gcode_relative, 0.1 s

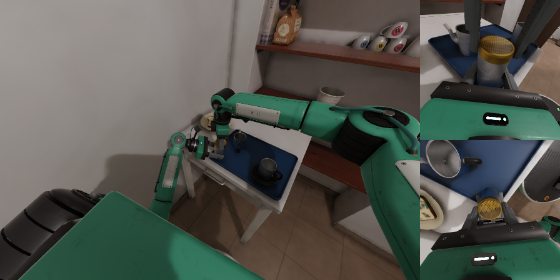R 559 190 106, 1 0 -100, -89 -45 0, 54. L 561 187 42, 41 -85 -33, -90 -43 0, 54. Base. Camera 128 37 557, 65 31 -69, 43 -90 0

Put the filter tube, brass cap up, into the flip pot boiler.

T1 G91 G1 X0.0 Y0.0 Z0.0 A0.0 B0.0 C0.0 S44.0
T2 G91 G1 X0.0 Y0.0 Z0.0 A0.0 B0.0 C0.0 S80.0
